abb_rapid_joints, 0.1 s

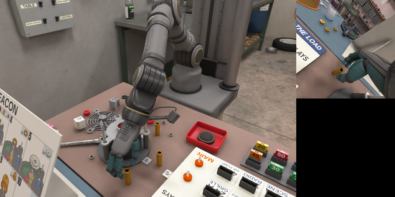R joints 2 38 31 80 -50 38 50, 612 168 57, 0 0 -100, 100 0 0, 31, tips 13 17 105, 20 61 105, 5 61 105. Torso joints 487. Base. Camera 852 441 470, -65 -55 -52, -64 77 -2
MoveAbsJ [2.2,38.0,30.7,80.1,-49.7,38.4,49.9], vmax, fine, tool0;
g_MoveTo 31.3;
Set_thumb [13.1,17.4,104.6];
Set_index [19.9,61.4,105.2];
Set_middle [5.3,61.3,105.2];
Set_torso [486.9];
Set_base [0.0,0.0,0.0];

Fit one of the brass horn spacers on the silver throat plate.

MoveAbsJ [1.4,38.6,29.5,81.3,-50.9,36.6,51.7], vmax, fine, tool0;
g_MoveTo 25.8;
Set_thumb [13.1,21.4,103.6];
Set_index [19.9,59.4,105.2];
Set_middle [5.3,59.1,105.2];
Set_base [0.1,-0.1,0.0];
